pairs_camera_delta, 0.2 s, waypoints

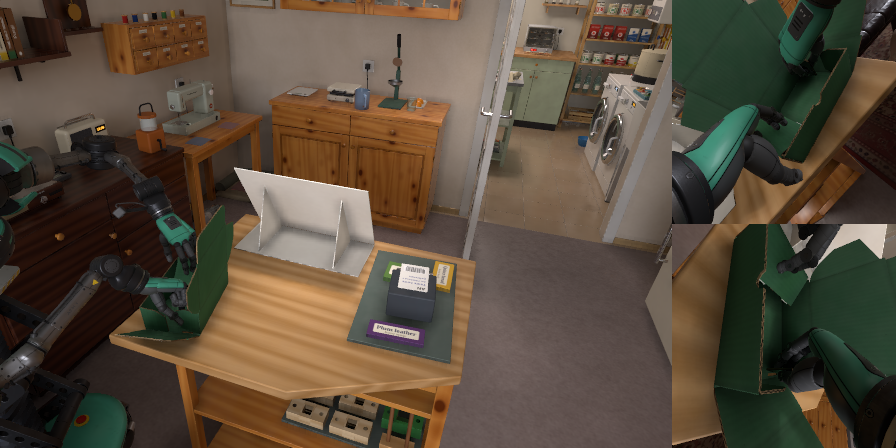R -381 233 1093, 33 92 21, 63 -39 68, 0, tips 9 41 123, 23 50 123, 4 56 126, -10 43 56, -22 42 51. L -438 110 1242, 1 88 48, -79 -29 54, 76, tips 15 -1 124, 24 -92 125, 6 -93 125, -10 -41 66, -21 -40 59. Base. Camera 791, 3 -87 -49

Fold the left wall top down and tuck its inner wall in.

R: position x=+1 y=+4 z=-1 rotation rx=-0.4 ry=+0.4 rz=+0.4 thumb thumb_x=+16 thumb_y=+28 thumb_z=-14 index index_x=-2 index_y=-7 index_z=-4 middle middle_x=+0 middle_y=-19 middle_z=-11 ring ring_x=+0 ring_y=+0 ring_z=+0 little little_x=+0 little_y=+0 little_z=+0 | L: position x=+7 y=-3 z=+5 rotation rx=+1.8 ry=+8.1 rz=+6.1 grip=-2 thumb thumb_x=+0 thumb_y=+0 thumb_z=+0 index index_x=+0 index_y=+0 index_z=+0 middle middle_x=-1 middle_y=+4 middle_z=+0 ring ring_x=+0 ring_y=+0 ring_z=-1 little little_x=+0 little_y=+0 little_z=+0 | base forward=+0 left=+0 turn_left=+0.0
